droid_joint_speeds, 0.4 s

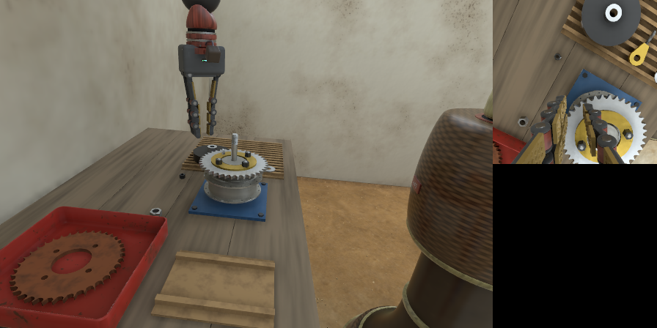R joints -12 39 24 64 1 54 59, 733 153 164, -2 1 -100, -74 -68 1, 22. Torso joints 290. Camera 465 744 356, 23 -89 -40, -96 -28 6

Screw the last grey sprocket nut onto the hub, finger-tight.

[0.10, 0.63, -0.18, -0.55, 0.00, 0.11, 0.04, 0.83, 0.000]
